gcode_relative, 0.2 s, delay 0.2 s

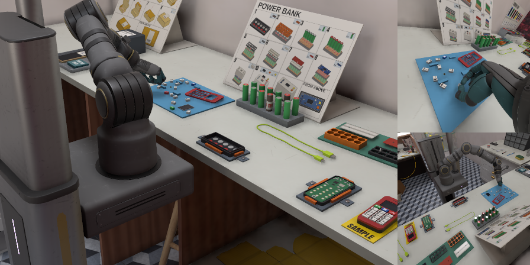R 421 417 34, 40 25 -88, 53 -85 0, 0, tips 15 30 91, 16 45 92, 5 37 58. Base. Camera -480 -923 640, 56 70 -44, 78 -63 0

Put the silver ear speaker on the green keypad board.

G91 G1 X12.0 Y-47.6 Z-0.6 A-2.8 B1.4 C2.8 S0.0
